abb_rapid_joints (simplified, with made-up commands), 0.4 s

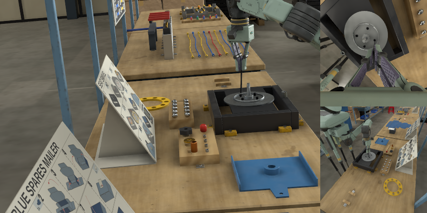R joints -60 114 65 124 56 96 -130, 557 -65 185, 0 0 -100, 85 -53 0, 4. Torso joints 617. Base. Camera 797 1758 614, 4 -96 -29, -100 -1 -9
MoveAbsJ [-59.7,114.0,64.7,124.0,56.0,95.8,-129.7], v10, fine, tool0;
g_MoveTo 3.6;
Set_torso [617.4];
Set_base [0.0,0.0,0.0];

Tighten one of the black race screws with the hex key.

MoveAbsJ [-60.4,113.4,65.0,123.9,56.7,96.0,-128.6], v30, fine, tool0;
g_MoveTo 0.0;
